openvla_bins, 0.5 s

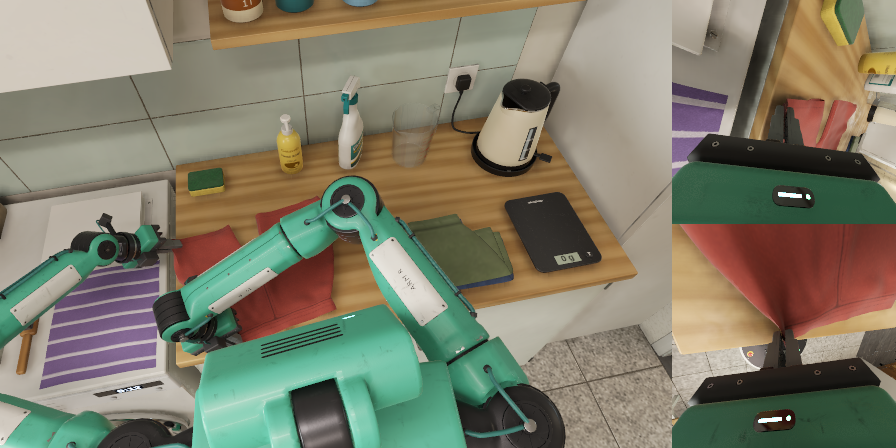R -222 254 1000, 30 43 85, 86 -50 -6, 6. L -399 54 1137, 50 1 87, 69 -61 -39, 3. Base. Camera 1871, -2 -56 -83

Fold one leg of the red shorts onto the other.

128 126 126 128 126 129 0 128 124 124 126 125 130 0 128 128 128
